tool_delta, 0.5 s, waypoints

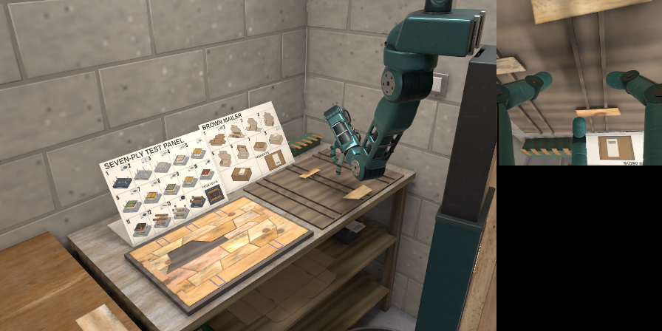R 353 763 1544, -7 97 22, -100 -6 -6, 72, tips 0 -44 152, 38 22 153, -39 22 152. Base. Camera 867, -1 44 90, 100 3 0

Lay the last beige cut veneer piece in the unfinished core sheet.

R582446505504526479501i500500500m500500500 B500500500
